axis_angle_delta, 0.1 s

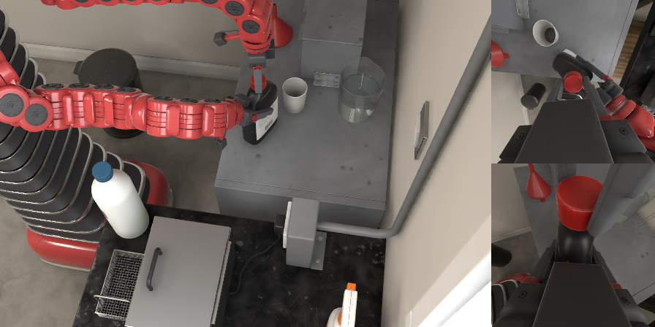R 682 19 120, 33 66 -67, 89 -45 0, 56. L 683 22 223, 0 0 -100, 20 -98 0, 39. Camera 855 -813 1351, -13 47 -88, 98 18 -5

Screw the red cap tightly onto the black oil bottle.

right position: 0.0 0.0 0.0; rotation: -0.07 -0.88 0.47 0.1; gripper: 5.0
left position: 0.0 0.0 -0.2; rotation: 0.00 0.00 -1.00 29.3; gripper: 3.3
